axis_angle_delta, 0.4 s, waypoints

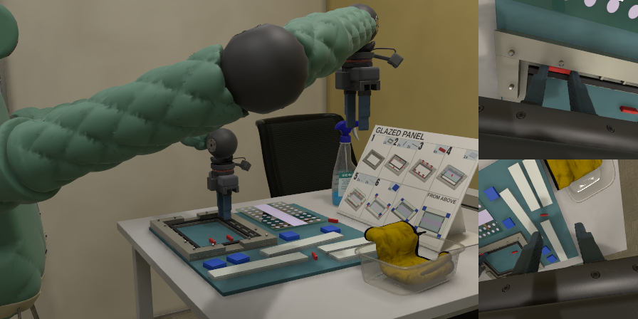R 844 -189 335, 0 0 -100, -3 -100 0, 46. L 664 244 38, 0 0 -100, 12 -99 0, 29. Camera 233 -1225 476, 31 94 -18, 95 -32 -3

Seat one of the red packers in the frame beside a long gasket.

right position: 0.0 0.0 0.0; rotation: -0.26 0.97 -0.01 0.1
left position: 0.0 0.1 -0.2; rotation: -0.26 -0.19 0.95 0.9; gripper: 4.4
